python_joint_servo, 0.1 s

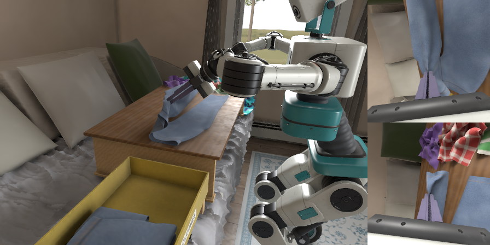R joints 102 60 -103 126 -139 66 -12, 570 -236 873, 80 2 -60, -60 -1 -80, 4. L joints 99 51 -96 128 45 -79 -8, 547 186 880, 77 2 -64, -64 2 -77, 4. Torso joints 202. Base. Camera 193 1060 1184, 30 -87 -39, -94 -33 2
right.servo_j([1.773, 1.054, -1.793, 2.197, -2.421, 1.147, -0.212])
right.gripper.move(0.004)
left.servo_j([1.720, 0.883, -1.667, 2.230, 0.781, -1.386, -0.139])
left.gripper.move(0.004)
torso.move(0.202)
base.move(0.000, 0.000, 0.000)

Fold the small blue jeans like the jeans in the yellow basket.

right.servo_j([1.730, 1.077, -1.808, 2.239, -2.532, 1.143, -0.154])
right.gripper.move(0.003)
left.servo_j([1.691, 0.899, -1.690, 2.294, 0.669, -1.406, -0.079])
left.gripper.move(0.001)
